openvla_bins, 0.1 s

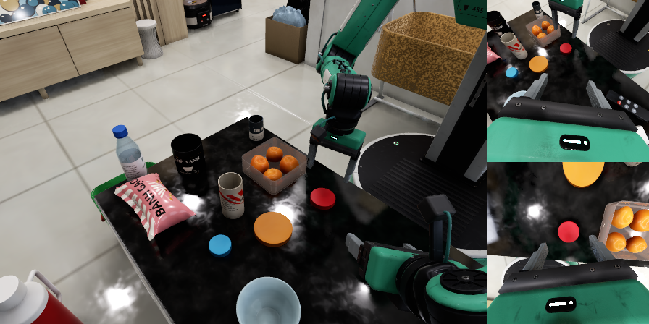R 213 19 756, -3 80 60, -82 -37 44, 85. L 215 134 475, 4 -5 100, 98 18 -3, 80. Camera 654, -4 -73 -68

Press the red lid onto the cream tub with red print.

128 133 133 128 128 128 197 128 134 133 128 128 128 185
